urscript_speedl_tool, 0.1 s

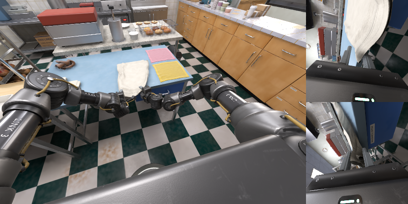R -89 546 548, -53 30 79, 9 95 -30, 33. L -228 547 513, -23 31 92, 9 95 -30, 33. Base. Head -14 52. Camera 1412, 0 78 62, 100 0 0

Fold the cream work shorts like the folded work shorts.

speedl(in_tool([0.004, 0.016, -0.009, 0.00, 0.00, 0.00]), a=5) # right
rq_move(193) # right
speedl(in_tool([-0.002, 0.023, -0.003, 0.00, 0.00, 0.00]), a=5) # left
rq_move(193) # left
set_base([0.000, 0.000, 0.00])
set_head([0.00, 0.00])
